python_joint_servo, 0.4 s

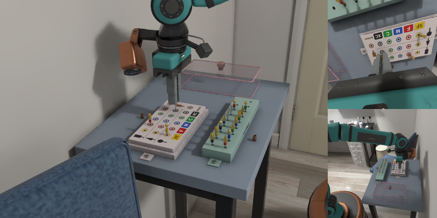R joints -46 6 103 0 70 27, 511 460 59, 0 0 -100, -32 95 0, 6. Camera -24 1024 442, 63 -62 -47, -72 -69 -5
arm.servo_j([-0.796, 0.107, 1.806, -0.001, 1.224, 0.469])
arm.gripper.move(0.006)

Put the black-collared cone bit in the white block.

arm.servo_j([-0.796, 0.113, 1.824, -0.001, 1.202, 0.469])
arm.gripper.move(0.017)
